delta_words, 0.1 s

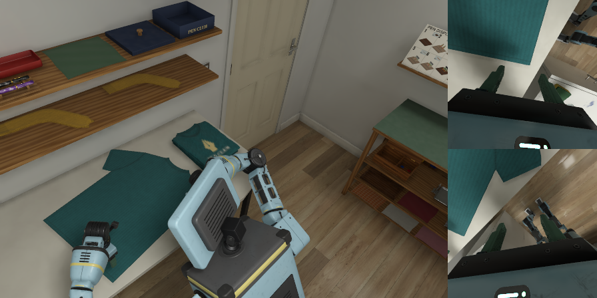R -9 1220 847, 0 100 0, 97 0 24, 72. L -372 1317 667, 0 100 0, 80 0 -60, 72. Base. Camera 1456, 6 70 71, 100 -8 0

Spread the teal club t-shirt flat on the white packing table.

R right 4 down 11 away 29 cw 8 close 3 L right 1 down 6 tipaway 0 close 3 B500500500
